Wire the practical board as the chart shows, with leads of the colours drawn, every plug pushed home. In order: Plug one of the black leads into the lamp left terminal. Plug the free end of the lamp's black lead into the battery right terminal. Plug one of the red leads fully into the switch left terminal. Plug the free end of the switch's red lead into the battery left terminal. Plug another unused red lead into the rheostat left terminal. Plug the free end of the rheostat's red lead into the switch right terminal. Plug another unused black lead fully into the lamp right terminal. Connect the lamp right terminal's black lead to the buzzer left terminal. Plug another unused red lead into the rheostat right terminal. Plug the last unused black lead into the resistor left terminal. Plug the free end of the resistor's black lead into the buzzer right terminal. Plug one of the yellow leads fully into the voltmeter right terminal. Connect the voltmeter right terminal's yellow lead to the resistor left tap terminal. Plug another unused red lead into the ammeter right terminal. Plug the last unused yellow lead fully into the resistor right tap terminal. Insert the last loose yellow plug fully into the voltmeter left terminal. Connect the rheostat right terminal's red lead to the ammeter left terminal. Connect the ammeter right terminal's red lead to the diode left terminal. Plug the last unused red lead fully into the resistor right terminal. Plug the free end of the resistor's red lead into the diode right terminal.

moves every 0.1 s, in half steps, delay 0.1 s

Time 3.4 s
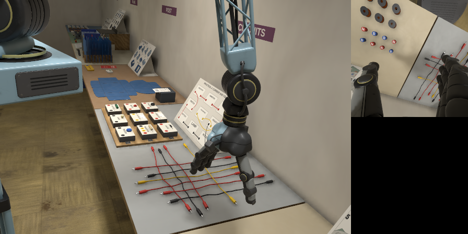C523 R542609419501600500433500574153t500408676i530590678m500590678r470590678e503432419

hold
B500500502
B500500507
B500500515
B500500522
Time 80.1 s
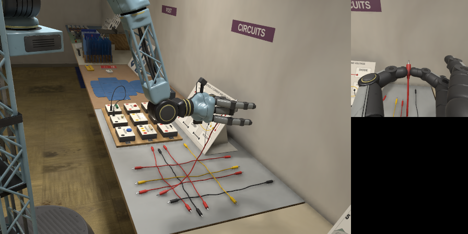C523 R553575495590497544544501410004t500483658i530595676m500511661r470595676e445469465

R437398495511490478500e464450484
R446402512510490482500
R453404531507490488500
R464408553505490494500
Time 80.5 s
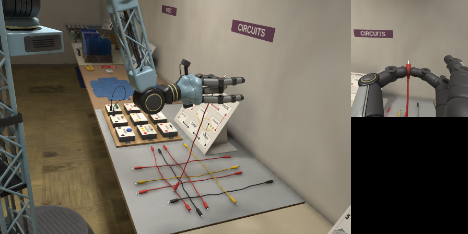C523 R540554496586483549550500413004t500483658i530595676m500511661r470595676e438457464

R468410567503490497500
R472418565501490498500
R477430556501490498500
R484448541501492498500
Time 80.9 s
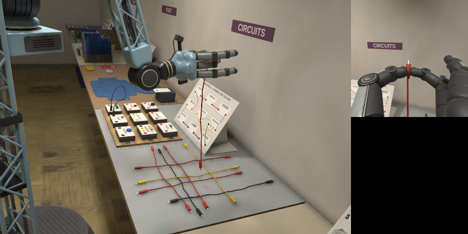C523 R534536509582481554555501416004t500483658i530595676m500511661r470595676e433441471

R490466528t500515490m500475482r500499500
R493482515t500514491i500499501m500478484r500499501
R498494506498498499500t500511494i500497501m500483489r500497501
Rt500507496i500496501m500487492
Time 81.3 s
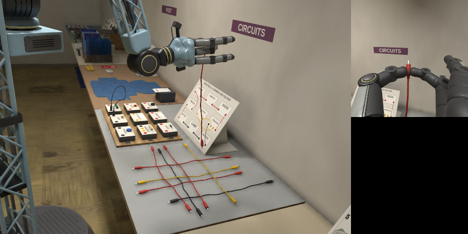C523 R532530514581480556557501418004t500483658i530594676m500511661r470594676e431437473

Ri500499500r500499501
Rr500501500
hold
hold
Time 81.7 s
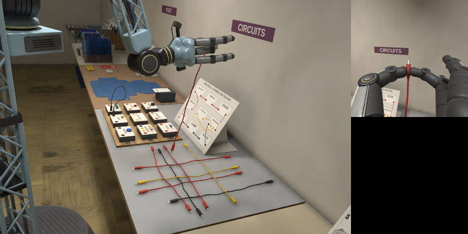C523 R532530514580480556557500418004t500483658i530592677m500510661r470593677e431437473

Ri500502500r500501499
hold
hold
hold
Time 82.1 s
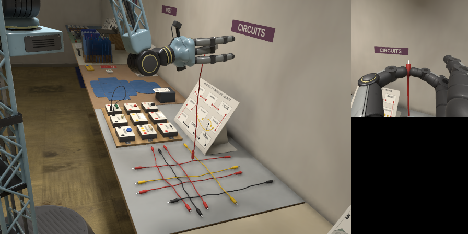C523 R532530514580480556557500418004t500483658i530595677m500510661r470594677e431437473

hold
hold
hold
hold
